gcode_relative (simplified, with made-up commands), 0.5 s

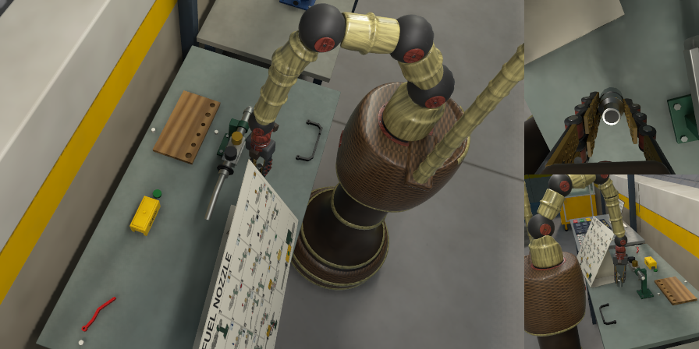R 459 152 88, -8 4 -100, 94 -33 -9, 35. Base. Camera 405 936 1556, 2 -46 -89, -97 -23 9

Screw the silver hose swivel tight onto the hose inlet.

G91 G1 X-8.5 Y-96.8 Z87.5 A20.0 B12.1 C2.5 S29.7
